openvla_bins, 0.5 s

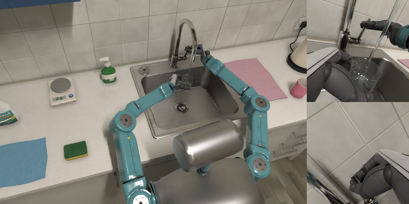R 194 -307 1335, -90 -22 38, 42 -71 57, 0, tips 14 38 123, 19 48 124, 4 51 125. L 180 -102 1291, 80 17 58, 26 76 -59, 55, tips 16 -12 124, 21 -82 125, 4 -82 125. Camera 1890, 5 -62 -79

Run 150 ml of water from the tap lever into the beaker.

128 128 128 128 128 128 0 128 128 128 128 128 128 128 128 128 128 128 128 128 128 128 106 128 128 128 128 128 128 128 128 128
